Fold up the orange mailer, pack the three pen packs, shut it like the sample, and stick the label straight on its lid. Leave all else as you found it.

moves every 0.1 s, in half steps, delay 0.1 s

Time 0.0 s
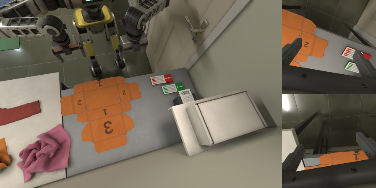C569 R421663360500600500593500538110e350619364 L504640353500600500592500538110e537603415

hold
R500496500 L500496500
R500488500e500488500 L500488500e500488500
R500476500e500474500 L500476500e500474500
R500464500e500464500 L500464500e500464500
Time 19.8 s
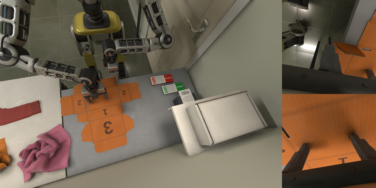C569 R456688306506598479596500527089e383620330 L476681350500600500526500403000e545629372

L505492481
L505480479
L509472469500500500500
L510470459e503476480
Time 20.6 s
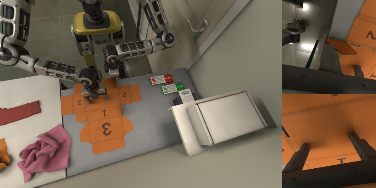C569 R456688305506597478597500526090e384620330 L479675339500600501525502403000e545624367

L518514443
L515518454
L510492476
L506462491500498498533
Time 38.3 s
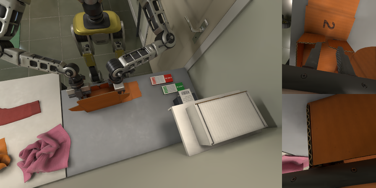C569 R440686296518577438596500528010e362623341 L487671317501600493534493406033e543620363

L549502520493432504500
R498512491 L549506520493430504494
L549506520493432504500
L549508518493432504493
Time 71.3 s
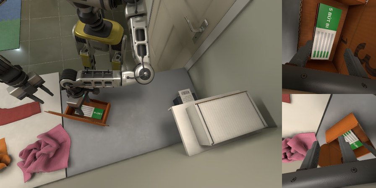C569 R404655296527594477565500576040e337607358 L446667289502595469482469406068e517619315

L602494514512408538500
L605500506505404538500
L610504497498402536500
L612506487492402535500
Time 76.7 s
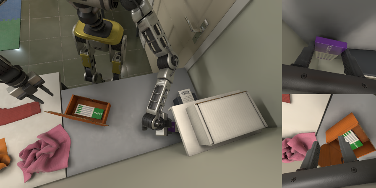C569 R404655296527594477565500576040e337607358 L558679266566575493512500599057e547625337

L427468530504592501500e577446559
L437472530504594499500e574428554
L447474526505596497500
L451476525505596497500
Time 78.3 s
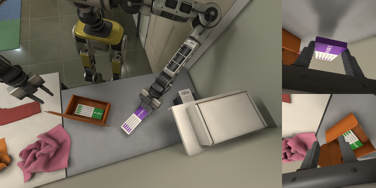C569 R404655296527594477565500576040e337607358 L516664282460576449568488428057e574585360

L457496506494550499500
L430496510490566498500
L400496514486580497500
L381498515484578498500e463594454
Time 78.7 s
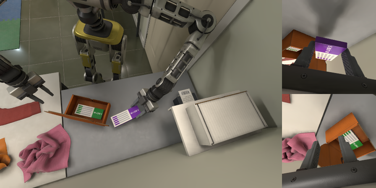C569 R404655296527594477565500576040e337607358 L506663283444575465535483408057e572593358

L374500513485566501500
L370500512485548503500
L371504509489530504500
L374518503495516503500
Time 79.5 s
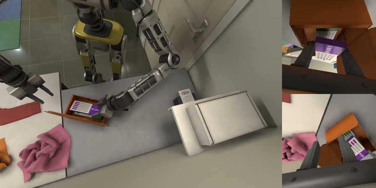C569 R404655296527594477565500576040e337607358 L457671286431572497479477405057e547625337

L500536500517500498500
L500516500
hold
hold
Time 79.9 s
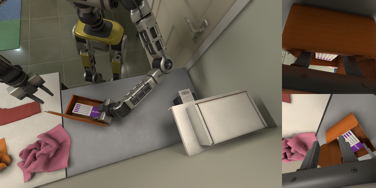C569 R404655296527594477565500576040e337607358 L456680285433574508479491403057e540629334

R502494499498496500500 L502500500500500500511
R521460489492478498500 L504498499
R540422479483460494500 L507492496498500500500
R549404475479450491500e513464470 L512462495483500502500
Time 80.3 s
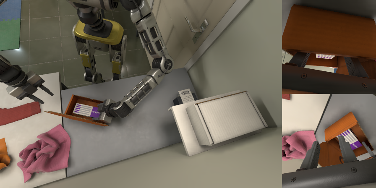C569 R406651295529593477560501580040e337606357 L456679285433574508479491403068e541629334

R550404473481450492500 L517432496468500507500
R553416465486456490500 L536428502468500507500
R556434454495466488500 L554446507478494505483
R560458438507482487500 L541468501502468500500
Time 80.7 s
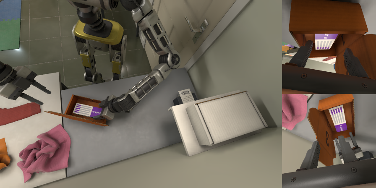C569 R417631289543587478529510595040e342600349 L461668285431572495480473406068e550623339

R560476428517494490500 L517488498523440497480
R541490448514500493500 L505496497534424494500e499514512
R517498479 L505498495536418494485
L506498493538416497500
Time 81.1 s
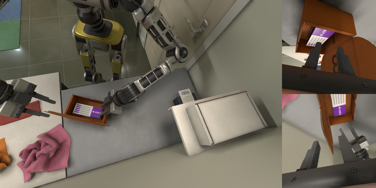C569 R429625276551585489520500598040e357597337 L467664285438575478515484403033e556620344

L507500489539416501491
R498502500500500500500 L511508480540416514500e473534502
L512518474537418525492
L515524471535420533500
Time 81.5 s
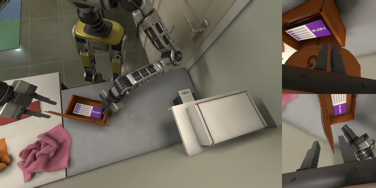C569 R429625276552585489521500598040e357597337 L468664282454582467569510429008e551626344

L516524469535422535500
L509518478525444524500
L502508490512476511500
L500500498501494502500
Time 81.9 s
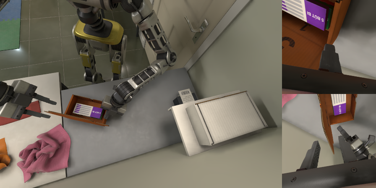C569 R429625276552585489521500598040e357597337 L471669276455581462589540478000e547633347

hold
hold
R514522495 L500516498
R524544493500500500489 L499530498500502500500
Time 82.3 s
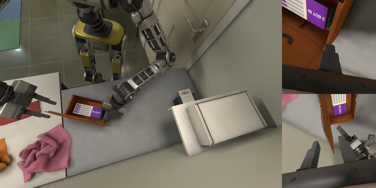C569 R429625276552585489521500598040e357597337 L471669276455581461589541481000e547633348

R524544493 L498534500
R517528496498502500461 L500526500
R508514500494502501500 L501520502
R504506501489500504500 L501520502
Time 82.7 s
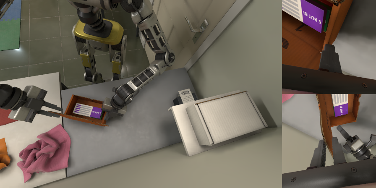C569 R433633275552585488521501598002e360600336 L471673276454580461589542480000e546634349

R503508503476500507500
R504510509459500509500e460504523
R505516514441500513500e451508532
R505518514430500518500e455514535
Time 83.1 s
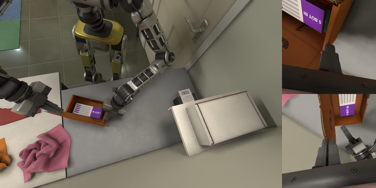C569 R433633276549584476522515597002e355601339 L471673276453579461588542480000e546635349

R505522514428500518500e467528533
R505526512432500517500
R504526509434500517500
R503528505437500516500
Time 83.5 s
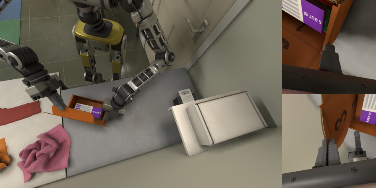C569 R434635280539562432516568572002e347607347 L471673276453579461588542480000e546635349

R502528500439500514500
R502528500439500514500
R502526499441500515500
R501524496443500513500e521562542
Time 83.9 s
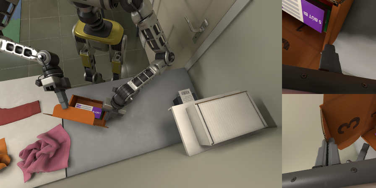C569 R435640281535527410507595531002e348624357 L471673276453579461588542480000e546635349

R499524494443502513500e525552535
R499524494445502514500e529542525
R500520492452502511500e530530511
R500514492470502507500 L503520503503500495500
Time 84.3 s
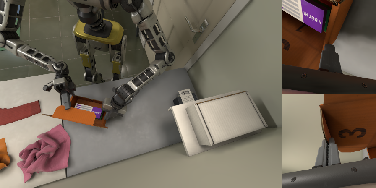C569 R435645281534490407498599489002e353635365 L471673275453579461588542480000e546635349

R499504496493502503500
R500496502515502497518
R494490515530502493500
R486484534541502491518 L501510502
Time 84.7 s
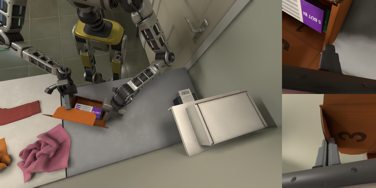C569 R435646281535483408496598481010e355637366 L471673275454579461589542480000e546635349

R478476559547502491500e446468518 L501488502
R465474560552504490506e443452507 L505466505497512493512
R448484537560512491500 L513454507486538490500
R436494512565518495506 L522458509477560486523
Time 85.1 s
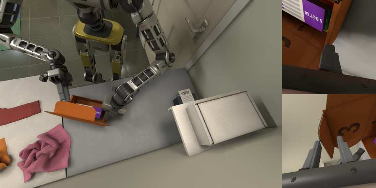C569 R430641291533513406503599515034e345631369 L471670276454580462589540477000e547633348

R432498500566518497500 L524460510473568485500
R430498500567518495500 L522458511473568485500
R434500499567516493500 L522458509473568483509
R452508485567508487500e489450479 L520460501473568483500
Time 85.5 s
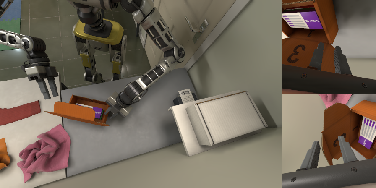C569 R416640293522555419511581558040e337616364 L476661278447579470571522433023e555623346

R468514470566500481500e505484481 L518462494474566481500
R482520465561494475500e522508474 L514458483472570479505
R492534465555494476500 L511450463467578476500
R499538471541496481500 L503458453465576475503
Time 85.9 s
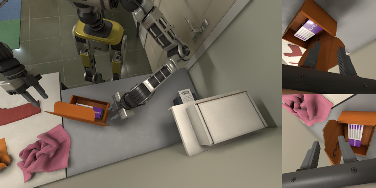C569 R407642288530583453520543588040e337611360 L480651277446582482530498404037e556617341

R500522484521498490500 L492484457470564479500
R501506496 L486504470479544483500
L491504486490520491500
hold
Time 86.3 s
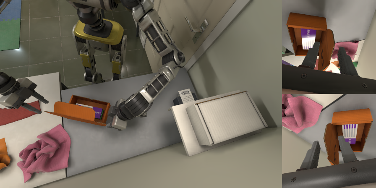C569 R407647284538587470521524595040e341612355 L479647268452587488481477405040e548615331

L502502500500500500500
hold
L500500500
R505512495 L492512498
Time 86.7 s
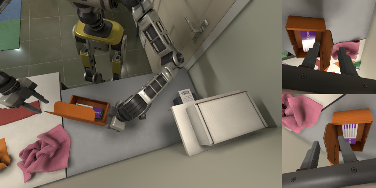C569 R407647284538587469521524595040e341612355 L479647268453587488479476405040e548615330

R513538487500498500500 L478538497
R518548486502498500460 L476548498502498500460
R514530501508500500500 L488530507508498500500
R509508514507512496500 L500510516508486500500
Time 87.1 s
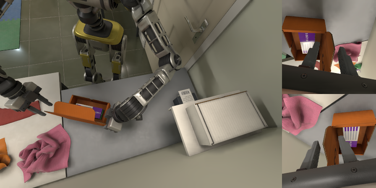C569 R409654282538587470520524595040e344614354 L475653268453587489480477405035e545618330

R507502522500536492500 L503504523505462505500
R511506525495562486500e493538537 L499506529501438513500
R516506526496582483500e509560539 L497508532502418517500e536518556
R523506526496592481500e528564529 L490506533504408517500e512542554
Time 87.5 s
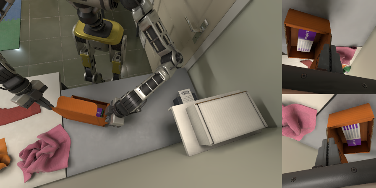C569 R411655286535586462544520587002e343619358 L476655272452585480506480402002e550620336

R528506521494596480500 L483506529504404517500e488556544
R531506518494596480500 L480506526506404520500e462564530
R535504510494596480500 L474506523506404520500
R536504506492594480500 L471506520503406521500
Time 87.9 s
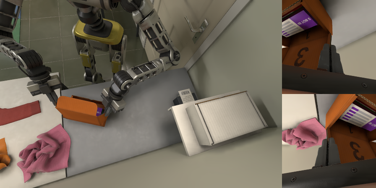C569 R416656290512580442592512536002e352632362 L473656279465580451570488430002e549630346

R532506505486584482500 L473506518497416522500
R525512508477564486500 L479512518485436521500
R515524516460534497500 L493524521465466518500
R507534524447510508500e485524548 L503534523449490515500
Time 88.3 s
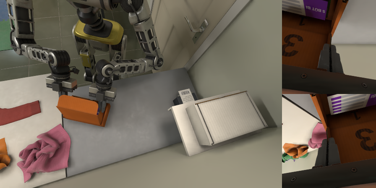C569 R423658292484574434597499476002e372642360 L467657283488573433599501483002e533645351

R504540528443500513500e472518549 L509538525444500511500e547502599
R501536523450498513513 L508536520449502508500e532498582
R500522516470498507500 L503522513470502503500e514500546
R502504517 L501508504
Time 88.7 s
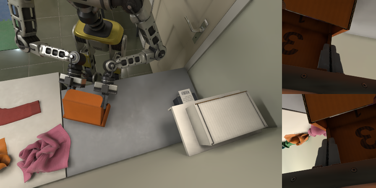C569 R424665297478542412596496474003e369647370 L468665288484541410599505485002e540646371

R507488530500500502500
R506478546507496506509
R480464541531480524500 L500502500
R454452528556462542508e438454467
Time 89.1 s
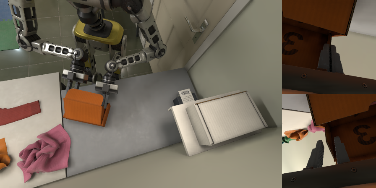C569 R426663304478539410597497475024e368648373 L468666288484538409599505485002e541647372

R451444515565452548500e441438443
R468442507567446547507e467436429
R498442491567442538500e502436412
R522438478567440530507
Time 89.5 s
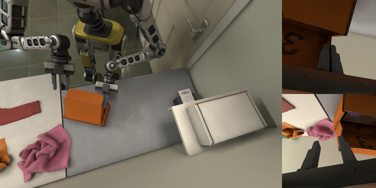C569 R417652308488569429594531514039e358637363 L468666288484538409599505485002e541647372

R535440471568438526500 L500502500500500500500
R542448471569436522504e549406405
R557478468566436509500e538394418
R570508465563440496504e540400435
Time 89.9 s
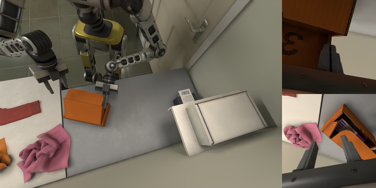C569 R423640302495594468567527569050e366621342 L468666288484538409599505485002e540647372

R567522468554450490500e548420452
R558520473544458490500e558438464
R551520475539464491500e572450472
R544518478535468492500
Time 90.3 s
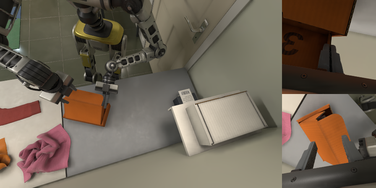C569 R436642296503600504539495592054e377602331 L468666288484537409599505485002e540647372

R526510486520480494500
hold
hold
R500502500
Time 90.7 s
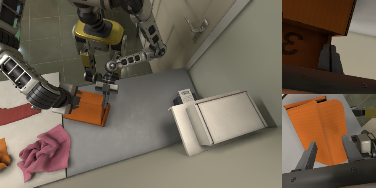C569 R443644292505597525520475595054e389598328 L468666288484537409599505485002e540647372

R500506500500500500500
R500526500
R498546501500500500496
R499548504498500501500
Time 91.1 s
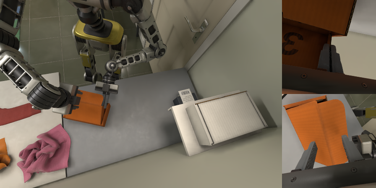C569 R443647293505597525520475595054e388599329 L468666288484537409599505485002e541647372

R501538506496500501500 L500500500500500500513
R501522504494500501500
R501512502493500503500 L499496504
R501506502491500502500 L502486525
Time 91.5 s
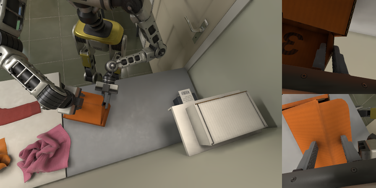C569 R443654293505597523520477595050e387604330 L468666288484537409599505485015e541647373

R501506502492500500500 L509482539503502503495
R500506502492500500500 L527492515521508515500
R500508502493500503497 L543506475540512530500e585424446
R500508500493500503497 L536512453548516532500e584406413
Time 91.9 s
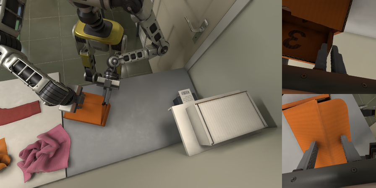C569 R443655294504599516520483597050e385604330 L471664293480543412598510483010e546643374

R500504500493500503500 L520514451548516522500e554416410
R500504502496500501500 L505514452550514516490
R498504501496500501500 L489516452552516508500
R500506502494500501500 L472520452553518502500
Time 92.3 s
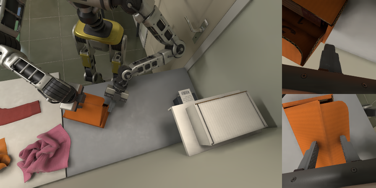C569 R444656294502599512520488597047e384605330 L476667283462565434592534480000e558626356

R500506502494500501500 L468520462545518500500e453504427
R500506502493500503500 L477522482524512502500
R500510502483500504500 L492526498
R499520504461500509500 L500528502
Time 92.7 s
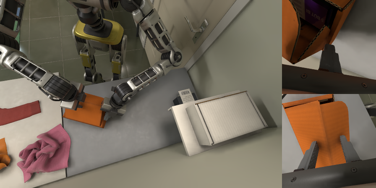C569 R444657295501600507520493598047e383605331 L471671275455581461589541481000e551625342

R499526504441500513495 L500524500
R498528500435500514500e480506506
R497524495435500514493e493504503
R498520491440500512494
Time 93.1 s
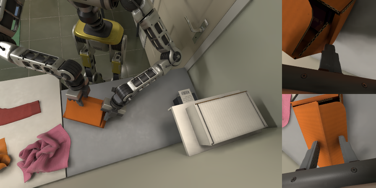C569 R444661296493595470519530593042e378607332 L470673275454579460589542480000e551626343

R499516494448500510495
R501518496463500508500 L501524502
R501520502478500505500
R501520502
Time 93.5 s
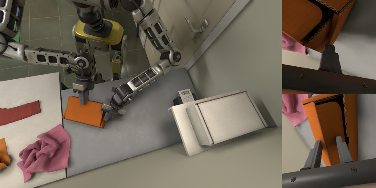C569 R444665296487577438516564575031e380610333 L470673275454579460589542480000e551626343

R501522506
R503532515502498499500
R505538524511500498531
R505532522523500497500
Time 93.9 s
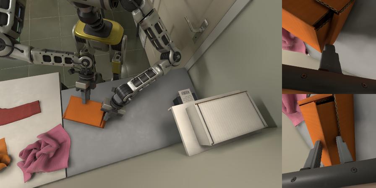C569 R444669298487574435515567573031e381613334 L470673275454579460589542480000e551626343

R505526515532500493500
R503520507535500492500
R501520504532500493500
R500516502526500496500
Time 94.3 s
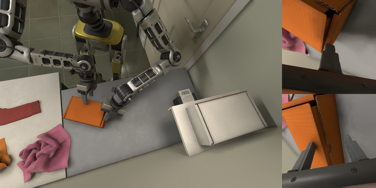C569 R445675302490586451518550585063e380615335 L470673275454579460589542480000e551626343

R500512500517500496500
R500508500509500498500
R501492504e499490496 L501514502
R502458517502500500500e498476489 L502488500
